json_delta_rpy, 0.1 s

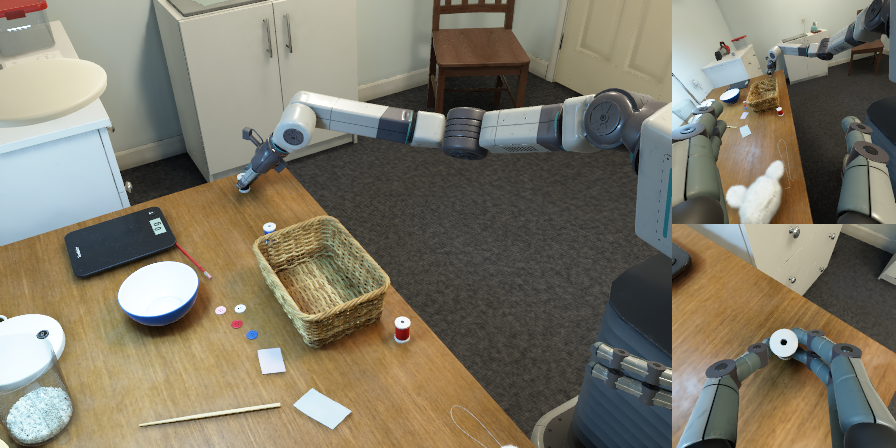R 630 -864 31, 43 -51 -74, -76 -65 0, 13, tips 0 -15 146, 12 15 147, -12 15 147. L 491 117 310, 0 -96 -26, -95 8 -29, 126, tips 0 75 145, 12 -74 147, -12 -74 147. Camera 985 351 847, -35 -71 -61, -88 47 -4

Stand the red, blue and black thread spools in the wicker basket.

{"right": {"grip": 0.00, "thumb": {"thumb_x": 0.0, "thumb_y": 3.0, "thumb_z": -1.0}, "index": {"index_x": 0.0, "index_y": -2.1, "index_z": -1.0}, "middle": {"middle_x": 0.0, "middle_y": -2.5, "middle_z": -1.0}}}
